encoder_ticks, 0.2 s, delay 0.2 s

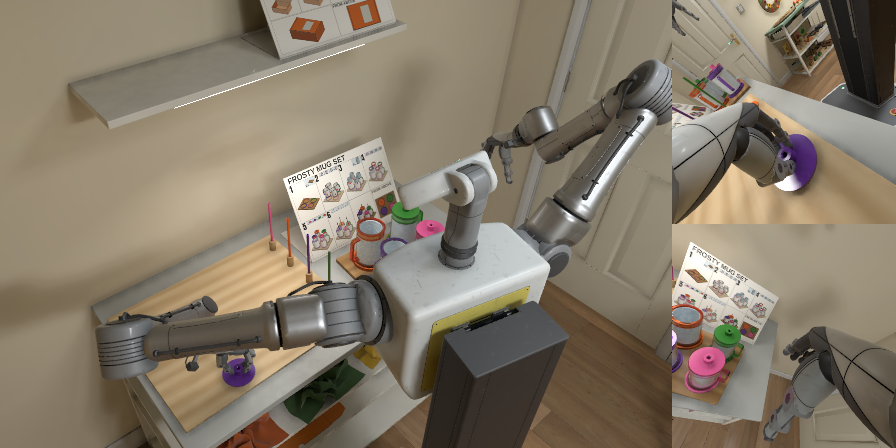R joints -3 145 -31 131 46 -3 88, 489 -464 387, 0 0 -100, 100 0 0, 104, tips 9 -10 133, 25 112 135, 7 113 135, -11 113 131. L joints 37 85 -75 114 121 -38 -89, 391 385 35, 2 -4 -100, 8 100 -3, 15, tips 16 -36 133, 26 -68 135, 6 -68 134, -11 -44 65. Torso joints 814. Base. Camera -547 536 1320, 69 -33 -64, -42 -91 1
2010,3695,1697,3542,2572,2012,3048,104,9,-10,133,25,112,135,7,113,135,-11,113,131,2465,3017,1193,3342,3426,1615,1038,15,16,-36,133,26,-68,135,6,-68,134,-11,-44,65,814,0,0,2048

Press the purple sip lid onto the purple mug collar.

2011,3695,1697,3542,2572,2012,3048,104,9,-10,133,25,112,135,7,113,135,-11,113,131,2480,3035,1199,3371,3421,1608,1064,0,17,-59,124,24,-55,131,6,-56,129,-11,-45,61,814,0,0,2048
